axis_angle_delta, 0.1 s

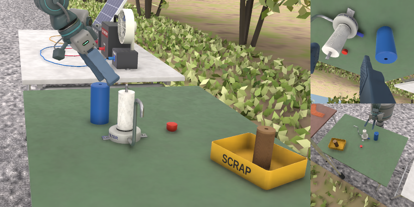R 483 186 960, 53 20 -82, -37 93 -1, 80. Camera 477 -971 1250, 13 94 -30, 99 -12 6

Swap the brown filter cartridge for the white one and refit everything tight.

position: -3.0 4.4 -0.8; rotation: -0.01 0.22 0.98 6.5
